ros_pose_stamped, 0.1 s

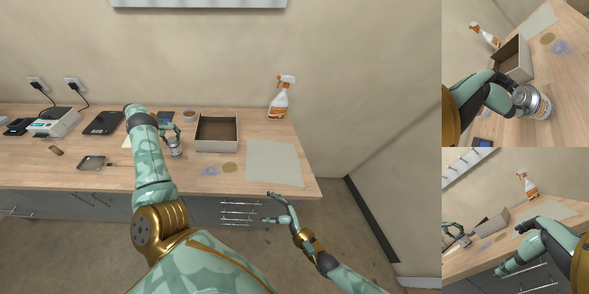R 346 84 80, -36 90 -26, 93 37 0, 81, tips 13 -10 103, 18 87 105, 3 89 105. L 264 562 108, 0 0 -100, -96 27 0, 36, tips 13 -14 104, 19 -63 106, 3 -62 105. Camera 109 64 602, 44 48 -76, 73 -68 0
right_pose: {position: {x: 0.3456, y: 0.0842, z: 0.0801}, orientation: {x: -0.444, y: -0.658, z: -0.341, w: 0.504}}
right_gripper: {position: 0.0806}
right_thumb: {thumb_x: 0.0131, thumb_y: -0.0101, thumb_z: 0.1033}
right_index: {index_x: 0.0182, index_y: 0.0873, index_z: 0.1049}
right_middle: {middle_x: 0.0031, middle_y: 0.0889, middle_z: 0.1054}
left_pose: {position: {x: 0.2639, y: 0.5624, z: 0.1081}, orientation: {x: 0.604, y: -0.797, z: -0.001, w: 0.001}}
left_gripper: {position: 0.0362}
left_thumb: {thumb_x: 0.0125, thumb_y: -0.0137, thumb_z: 0.1045}
left_index: {index_x: 0.0188, index_y: -0.0635, index_z: 0.1056}
left_middle: {middle_x: 0.0033, middle_y: -0.0616, middle_z: 0.1047}

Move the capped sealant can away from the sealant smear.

right_pose: {position: {x: 0.3455, y: 0.0841, z: 0.0801}, orientation: {x: -0.444, y: -0.657, z: -0.341, w: 0.504}}
right_thumb: {thumb_x: 0.0130, thumb_y: -0.0103, thumb_z: 0.1039}
right_index: {index_x: 0.0182, index_y: 0.0892, index_z: 0.1049}
right_middle: {middle_x: 0.0031, middle_y: 0.0891, middle_z: 0.1054}
left_pose: {position: {x: 0.2639, y: 0.5620, z: 0.1001}, orientation: {x: 0.604, y: -0.797, z: -0.001, w: 0.001}}
left_gripper: {position: 0.0212}
left_thumb: {thumb_x: 0.0156, thumb_y: -0.0358, thumb_z: 0.0994}
left_index: {index_x: 0.0175, index_y: -0.0471, index_z: 0.1014}
left_middle: {middle_x: 0.0036, middle_y: -0.0570, middle_z: 0.1036}
